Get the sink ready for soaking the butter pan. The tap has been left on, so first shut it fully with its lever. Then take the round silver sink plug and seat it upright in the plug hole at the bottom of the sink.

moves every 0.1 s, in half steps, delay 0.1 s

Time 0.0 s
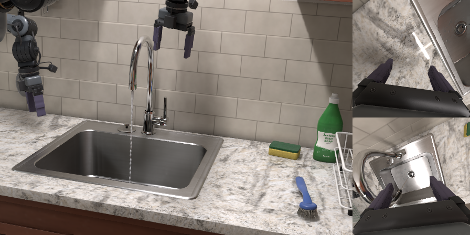C517 R500561620494599516591512460094e490480537 L386625650517598496552488415094e305536664

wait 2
B500496500
B499486500
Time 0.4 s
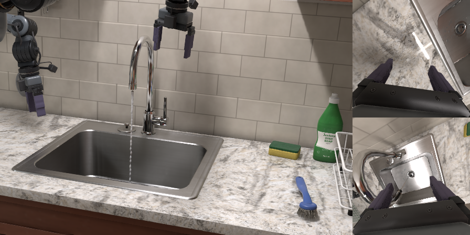C517 R500561620494599516591512460094e490480537 L386625650517599496552488415094e305536664

B499473500
B498460500
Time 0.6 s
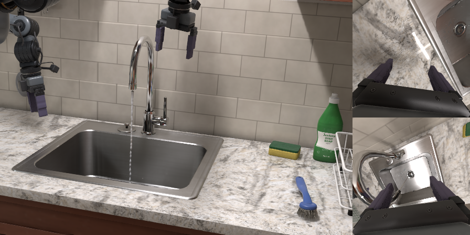C517 R503561619494599516591512460094e493480537 L389625649517599496552488415094e307536664

B498450500
B498443500
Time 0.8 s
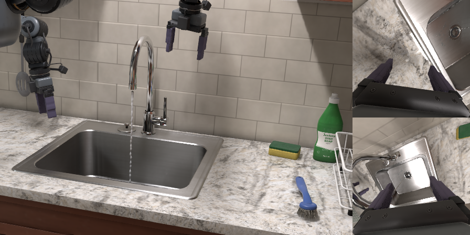C517 R513561617494599516591512460094e501479534 L398625646517598496552488415094e315536661

B498439500
B497439501
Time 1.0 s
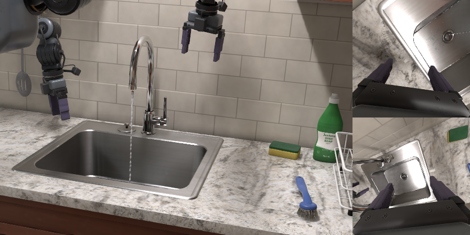C517 R525561613494599516591512460094e512479531 L411625643517598496552488415094e327536658

B497442501
B498449500
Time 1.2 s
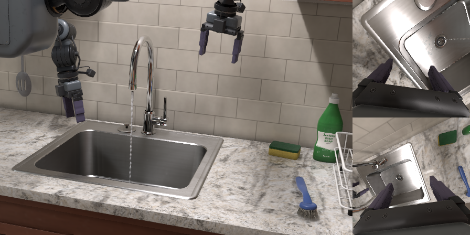C517 R538561609494599516591512460094e526480527 L424625639517598496552488415094e340536654

B498458500
B499470500
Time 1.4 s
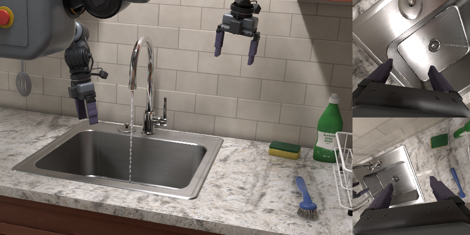C517 R549561606494599516591512460094e537480524 L435625636517598496552488415094e351536651

B499483500
hold
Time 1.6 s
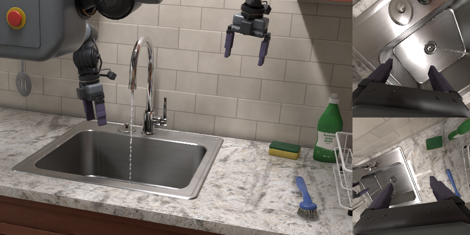C517 R555561605494599516591512460094e544480522 L441625634517598496552488415094e358536649

hold
hold
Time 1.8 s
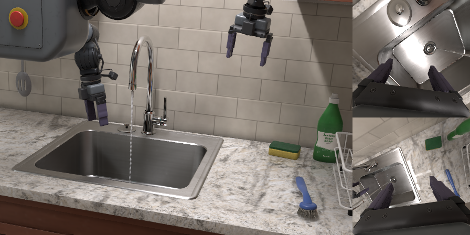C517 R555561605494599516591512460094e546480521 L441625634517599496552488415094e360536648

hold
hold
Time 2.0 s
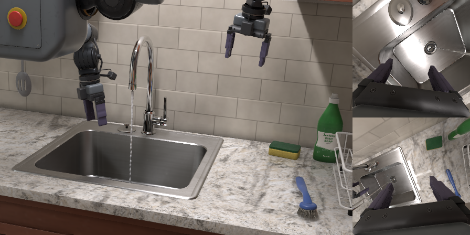C517 R555561605494599516591512460094e545480522 L440625634517599496552488415094e359536648

hold
R479514500502498499460
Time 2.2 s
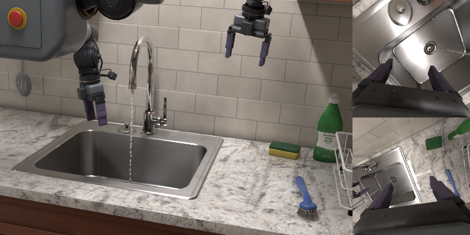C517 R555561605494599516591512460094e545480522 L440625634517599496552488415094e359536648

R454532501504496499460
R431546500506494500460
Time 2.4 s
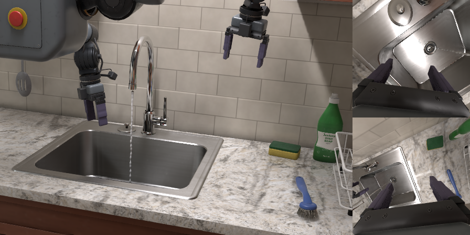C517 R552563605495598517591512461094e546480521 L440625634517598496552488415094e359536648

R420554501509494498500
R415556504509494497460
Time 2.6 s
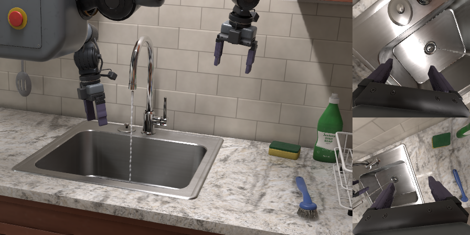C517 R544569605495598519592512464080e547484519 L440625634517599496552488415094e360536648

R415558506509494498460
R416558515509494498460
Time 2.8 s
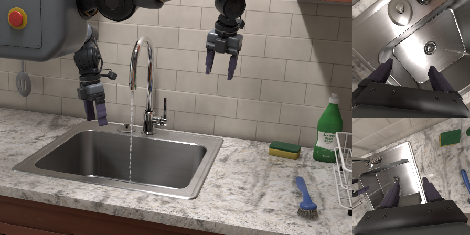C517 R534575605496597523593512466051e548487519 L440625634517599496552488415094e360536648

R420556522509494498460
R441542522506494500470
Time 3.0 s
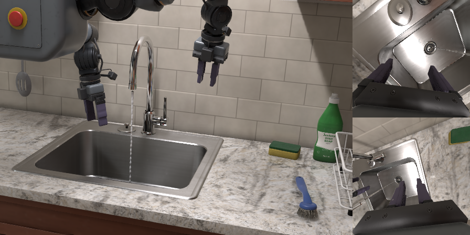C517 R523583608496596526594513469015e552498523 L440625634517599496552488415094e360536648

R468528517504498499500e516624524
R478520518502498499500e506652523
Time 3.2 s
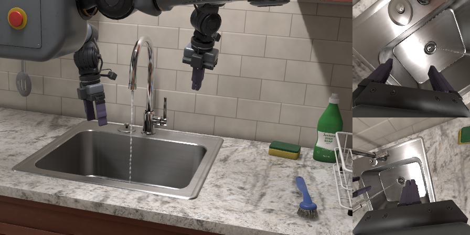C517 R520585609495596527595513471000e553504524 L440625634517599496552488415094e360536648

R473520521502496499500e499620531
R473520519502496499500e495572532
